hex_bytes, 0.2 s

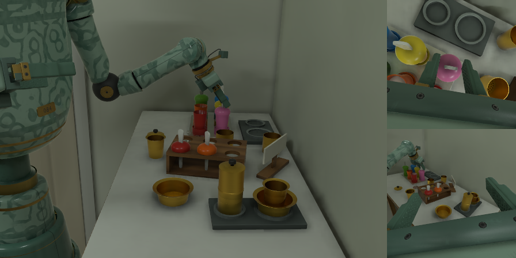R -234 157 660, 75 7 66, 64 -35 -69, 110. L 111 382 1280, 54 83 12, 20 1 -98, 38. Base. Camera 1326, 1 35 94, 100 -2 0

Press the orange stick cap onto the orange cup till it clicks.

8008008008008008000008298037C8800800800A7D800800800
